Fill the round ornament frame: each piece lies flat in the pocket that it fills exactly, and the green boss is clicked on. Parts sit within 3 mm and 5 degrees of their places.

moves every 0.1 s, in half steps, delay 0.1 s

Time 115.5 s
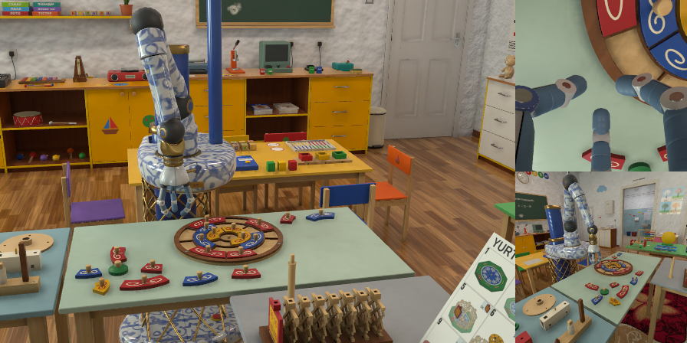C518 R435663655501600499526499403032t500476647i521512647m479512646e417528678

B500480500
B500488500
hold
hold
hold
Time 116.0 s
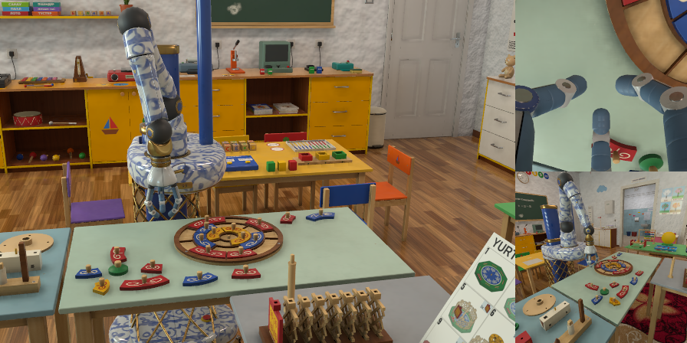C518 R431663655501600499526499403032t500476647i521512647m479512646e412528677

hold
R498504485500492500500
R493504467500480500500
R483504436501460502500
R473502412501442502500
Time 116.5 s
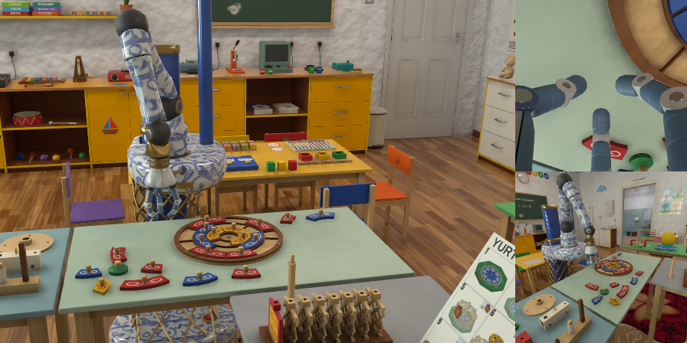C518 R429663648500600499541499409032t500476647i521512647m479512646e407531675

R468502390500428500500
R463504374500418500500
R460504367500414500500
R460504367498414501500
R460504368497414499500
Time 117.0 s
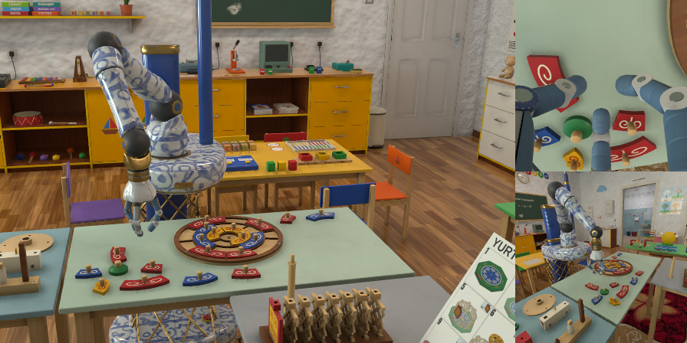C518 R418663616500600501592500460032t500476647i521512647m479512646e389549664

R461504366497414499500e459566477
R462504363497414502500e474570474
R462508363497414502500
R467518376496422500500
R471526392496432500500
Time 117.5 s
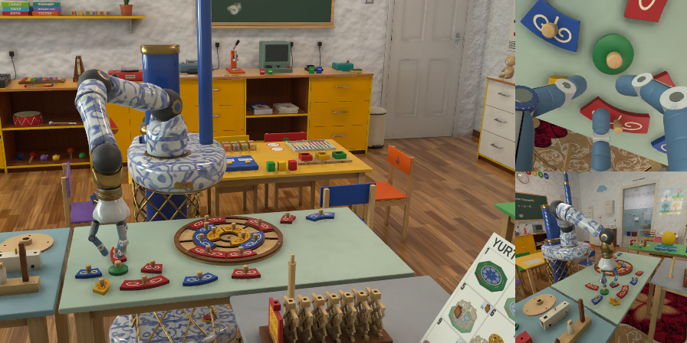C518 R407665583501600502593498536032t500476647i521512647m479512646e387576651

R480526419497452502500
R489522444495470503500
R497512465
R503506480497496502500
hold
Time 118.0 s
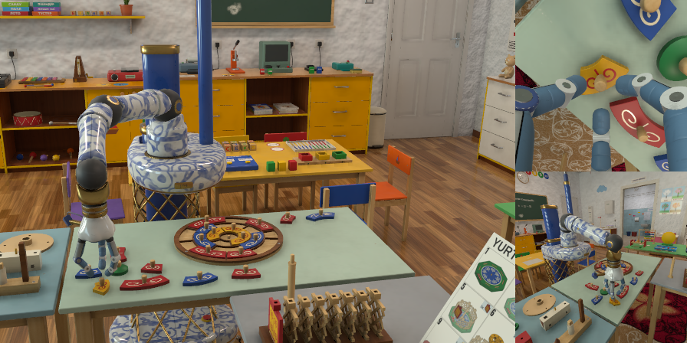C518 R403669572500600500581500558032t500476647i521512647m479512646e394587646

hold
R502502492500500500500
hold
R502506492t500506499i495497499m504498500
R502516492t500506499
R502524492500498500500t500505500i495497500m504498500
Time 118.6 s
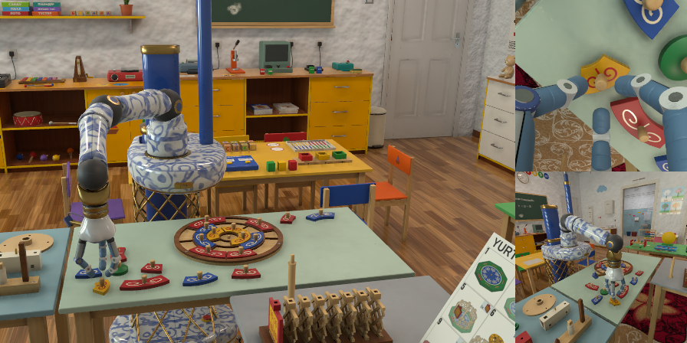C518 R404670572500600500581500558025t500481646i517510646m482511646e394588646

R502528492t500504500i496497500m504497500
R501528493t500504500i496498500m504497500
R501524493t500504500i495497500m504497500
R502518492t500504500m504498500
Rt500504500i496497500m504498500
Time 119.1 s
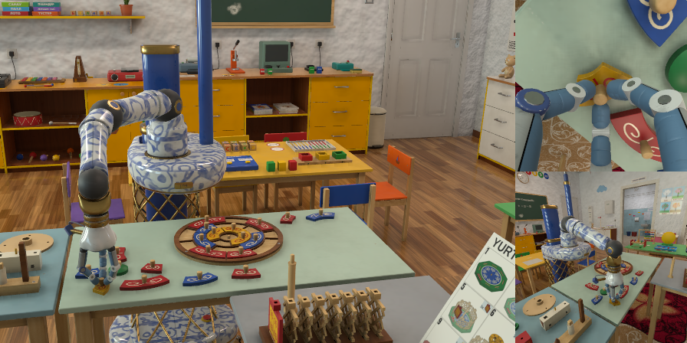C518 R404676572500600500581500559012t500487646i511507647m487507647e394591645

R501506490t500501500i499499500m501500500
Rt500504498i493496496m506496496
Rt500509495i487493492m512493492
Rt500512493i483491489m516490490
Rm516491491
hold
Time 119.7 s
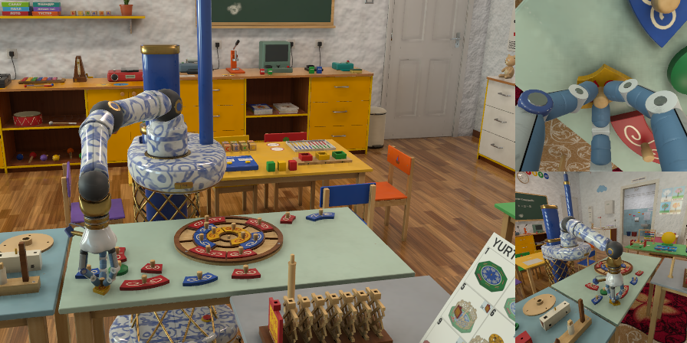C518 R404676572500600500581500559008t500488646i510506646m488506646e394591645

hold
R504502491
hold
hold
hold
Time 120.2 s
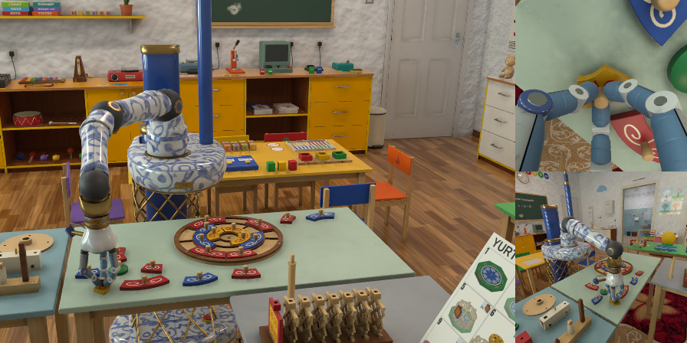C518 R404676572500600500581500559008t500489645i510506646m488506646e395591645

R501490490
R503476494500502500500
R511460503500508500500
R524452514500518500500e459420530
R546456534502536499500
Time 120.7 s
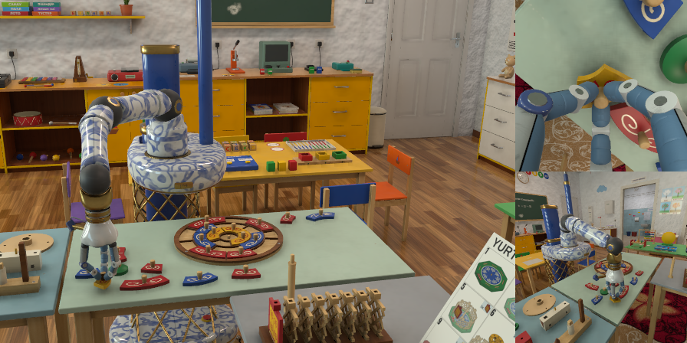C518 R406669573500600499583500555008t500489645i510506646m488506646e393584647

R568468556502554499500
R585484574503568501500
R595496584503578501500
R601502586502580499500e517406534
R602504587502582499500
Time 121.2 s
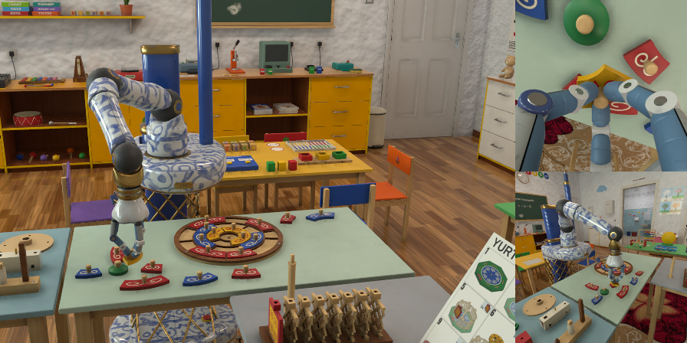C518 R426663591499600499600501501008t500489645i510506646m488506646e395563652

R602504587503582498500
R604504586503582498500
R603502585502582499500
R603502585500582500500
R603502585497580499500e585430542
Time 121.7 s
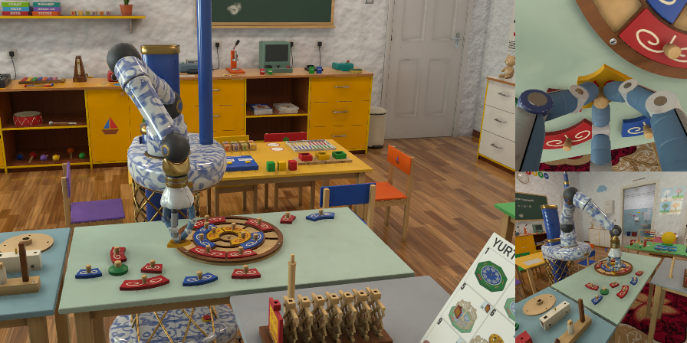C518 R456663618499600499568500427008t500489645i510506646m488506646e415547656

R599502582494578501500e595434550
R587504573488570502500e602436560
R569508558481554504500
R547518538480536505500
R527528519481520506500
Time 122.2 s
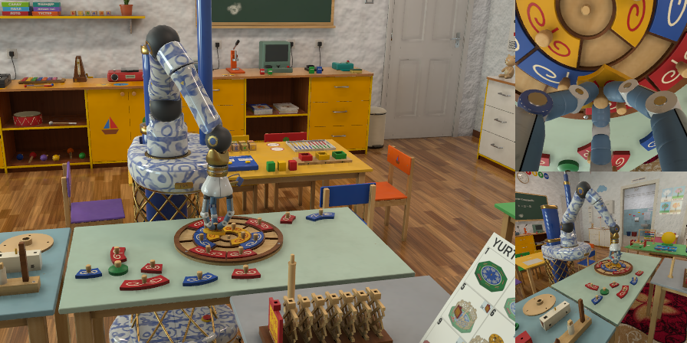C518 R475664635495599488522490403008t500489645i510506646m488506646e442538665

R513528507484508504500
R506522499490502503500
R503514496495500503500
R503506496
hold
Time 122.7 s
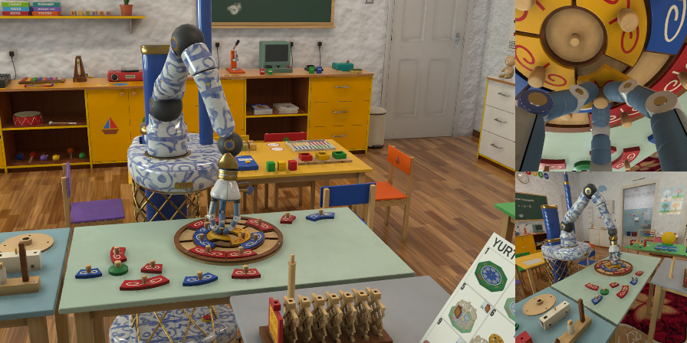C518 R477670636491597479516480403008t500489645i510506646m488506646e452539669

hold
R504508495497498499500
R507514496
R505516497
R504514495
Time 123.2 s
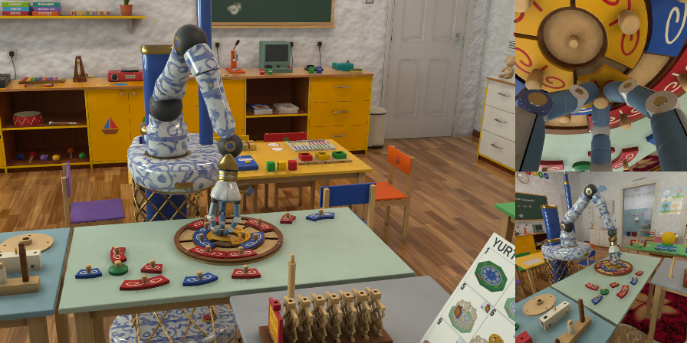C518 R477671637492597477517479404008t500489645i510506646m488506646e454540669

R505510497
R504508500
R504506500507500496500
R503506496515500494500
R500510488526498490500
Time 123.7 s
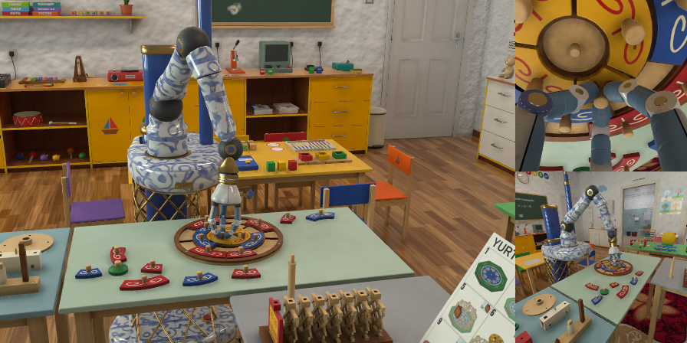C518 R477673637493598480517482403008t500489645i510506646m488507646e451542665

R499512487533498486500
R500508488525500488500t500510495m516491490
hold
hold
hold
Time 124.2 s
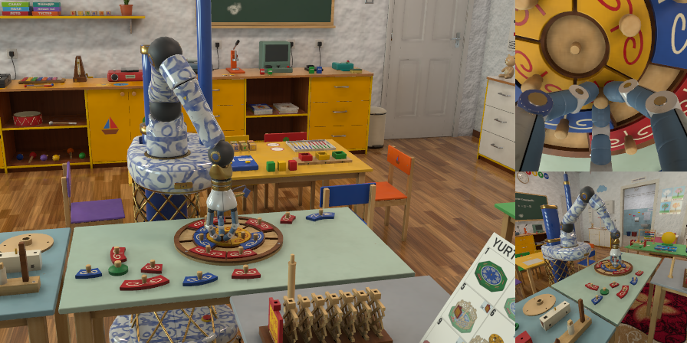C518 R477674636501600498516498401008t500489645i510506646m488507646e437547656

R503506498t500507496i488494493m512493493
Rt500503499i496498498m504498498
Rt500499500i501500500m499500500
Rt500499500i501500500m499500500
Rt500498500i502501500m499500500
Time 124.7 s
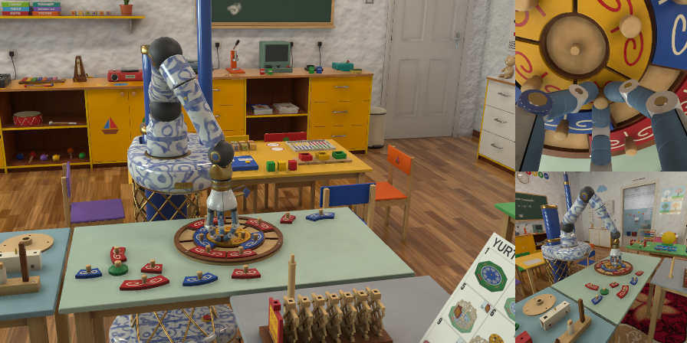C518 R477674636501600498516498401012t500487646i511507646m486508647e437548656

Rt500497500i502501500m499501500
Ri503501500m499501499
Ri502501500m499501499
R503498496t500497500i504502500m497502499
R503482496t500493500i507504500m494503500
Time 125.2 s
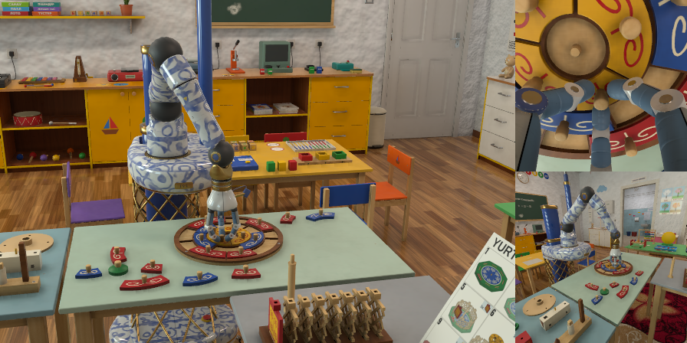C518 R477674636501600498516498401020t500483646i515509646m483510646e437547656

R503468494501498502500t500493500
R501464486504492503500t500495501i505503500m497502501
R497470470503482501500
R491486443503464501500
R487500416501442502500t500499500
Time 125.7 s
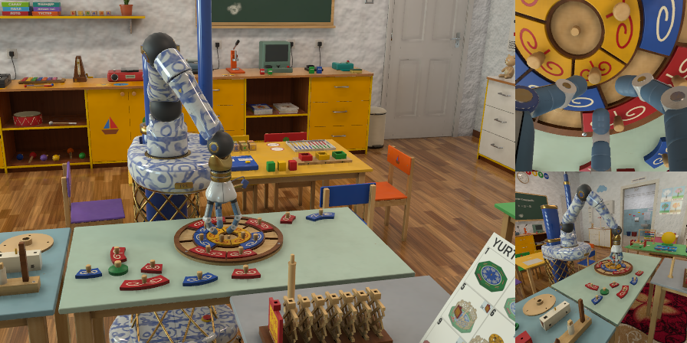C518 R475666630500600500531500405032t500476647i521512646m479512647e430546656

R481504389500424500500e446536473
R477504373500414500500e443550468
R475506365499408498500
R478508368499410498500
R482512377497418499500
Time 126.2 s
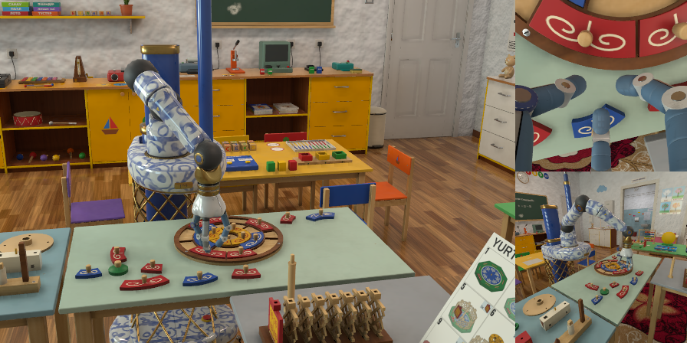C518 R468666598500600502589500454032t500476647i521512646m479512647e420567645

R485516400496434500500
R492514429496454500500
R498510455498474501500
R502506476498490501500
R505504488
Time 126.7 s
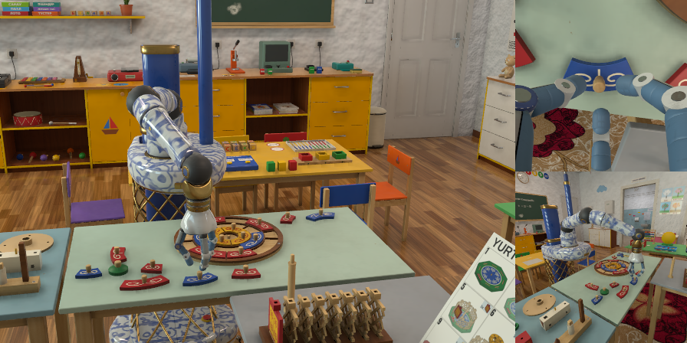C518 R465669583500600501599500489032t500476647i521512646m479512647e423580641

hold
hold
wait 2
R507504492
hold
hold
